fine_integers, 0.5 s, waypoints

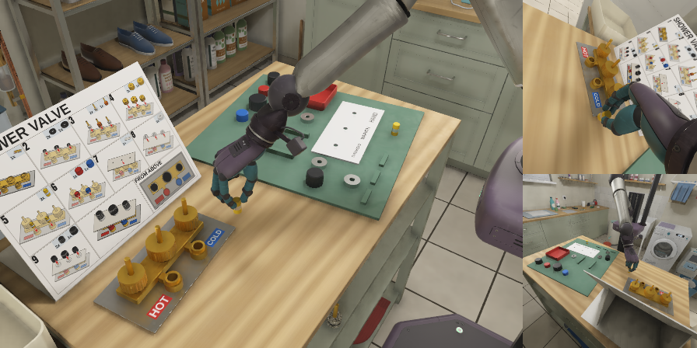R 557 311 944, 0 -1 -100, 54 84 -1, 10, tips 16 34 124, 24 58 126, 6 59 125, -10 43 56, -22 42 51. Base. Camera 117 830 1577, 45 -62 -64, -81 -59 0
55699,31145,94352,8816,30117,-126,979,1557,3377,12429,2398,5797,12552,600,5913,12503,-1032,4271,5608,-2196,4176,5080,0,0,0

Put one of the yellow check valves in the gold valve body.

55894,45358,94432,2453,31301,-80,0,1661,4980,11901,2198,5048,12252,604,5062,12051,-1069,4220,5583,-2126,4095,5158,-1,7,-1
